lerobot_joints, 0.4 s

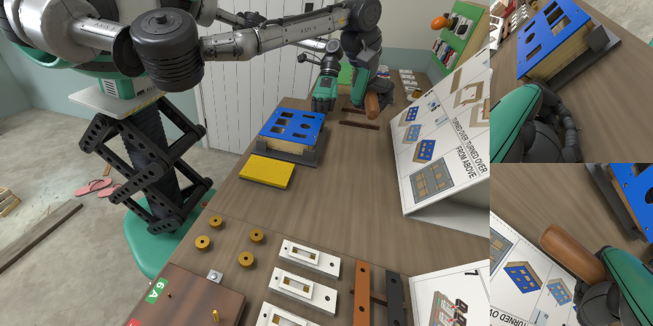R joints 88 4 -71 52 64 -67 -143, 721 47 954, 87 27 -41, -45 11 -89, 0, tips 15 64 96, 21 42 64, 6 41 62, -8 36 60, -19 32 60. L joints 63 50 -61 72 105 -74 -78, 538 248 796, 0 0 -100, -1 100 0, 0, tips 18 -39 106, 20 -51 108, 6 -43 71, -10 -41 63, -21 -39 57. Torso joints 225. Base. Camera 604 -530 1185, -31 72 -62, 92 39 -2
{"right_j1.pos": 87.9, "right_j2.pos": 3.9, "right_j3.pos": -70.7, "right_j4.pos": 51.5, "right_j5.pos": 64.2, "right_j6.pos": -67.3, "right_j7.pos": -143.2, "right_grip.pos": 0, "right_thumb_x.pos": 15.1, "right_thumb_y.pos": 63.7, "right_thumb_z.pos": 95.6, "right_index_x.pos": 21.3, "right_index_y.pos": 41.9, "right_index_z.pos": 63.6, "right_middle_x.pos": 5.9, "right_middle_y.pos": 40.6, "right_middle_z.pos": 62.4, "right_ring_x.pos": -8.3, "right_ring_y.pos": 36.1, "right_ring_z.pos": 60.4, "right_little_x.pos": -19.1, "right_little_y.pos": 31.9, "right_little_z.pos": 59.8, "left_j1.pos": 63.4, "left_j2.pos": 49.6, "left_j3.pos": -60.6, "left_j4.pos": 72.3, "left_j5.pos": 105.0, "left_j6.pos": -74.4, "left_j7.pos": -78.5, "left_grip.pos": 0, "left_thumb_x.pos": 17.5, "left_thumb_y.pos": -39.2, "left_thumb_z.pos": 105.9, "left_index_x.pos": 19.7, "left_index_y.pos": -51.0, "left_index_z.pos": 107.6, "left_middle_x.pos": 6.4, "left_middle_y.pos": -43.2, "left_middle_z.pos": 70.8, "left_ring_x.pos": -9.6, "left_ring_y.pos": -40.5, "left_ring_z.pos": 63.1, "left_little_x.pos": -20.9, "left_little_y.pos": -39.2, "left_little_z.pos": 56.7, "t1.pos": 224.6, "forward.pos": 0.0, "left.pos": 0.0, "turn_left.pos": 0.0}

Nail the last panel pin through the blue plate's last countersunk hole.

{"right_j1.pos": 87.7, "right_j2.pos": 4.2, "right_j3.pos": -70.0, "right_j4.pos": 51.6, "right_j5.pos": 65.2, "right_j6.pos": -67.5, "right_j7.pos": -143.5, "right_grip.pos": 0, "right_thumb_x.pos": 21.3, "right_thumb_y.pos": 80.5, "right_thumb_z.pos": 70.3, "right_index_x.pos": 21.6, "right_index_y.pos": 41.4, "right_index_z.pos": 62.6, "right_middle_x.pos": 7.3, "right_middle_y.pos": 36.6, "right_middle_z.pos": 63.1, "right_ring_x.pos": -7.6, "right_ring_y.pos": 37.9, "right_ring_z.pos": 52.9, "right_little_x.pos": -18.0, "right_little_y.pos": 31.4, "right_little_z.pos": 58.0, "left_j1.pos": 64.8, "left_j2.pos": 50.8, "left_j3.pos": -59.6, "left_j4.pos": 74.6, "left_j5.pos": 105.1, "left_j6.pos": -76.2, "left_j7.pos": -76.2, "left_grip.pos": 0, "left_thumb_x.pos": 18.3, "left_thumb_y.pos": -41.0, "left_thumb_z.pos": 104.8, "left_index_x.pos": 20.0, "left_index_y.pos": -48.9, "left_index_z.pos": 106.4, "left_middle_x.pos": 6.4, "left_middle_y.pos": -43.2, "left_middle_z.pos": 69.4, "left_ring_x.pos": -9.7, "left_ring_y.pos": -40.6, "left_ring_z.pos": 61.5, "left_little_x.pos": -21.0, "left_little_y.pos": -40.2, "left_little_z.pos": 55.5, "t1.pos": 224.8, "forward.pos": 0.1, "left.pos": -0.1, "turn_left.pos": 0.0}
